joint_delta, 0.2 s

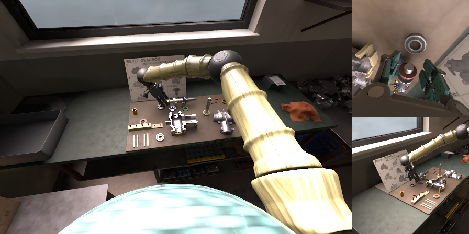R joints 96 0 57 64 95 86 -35, 865 53 69, 4 -45 -89, 99 11 -1, 57. Torso joints 713. Base. Head -2 49. Camera 129 -3 739, 66 -2 -75, -3 -100 0

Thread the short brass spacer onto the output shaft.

R520515509524504497534500 B500500500
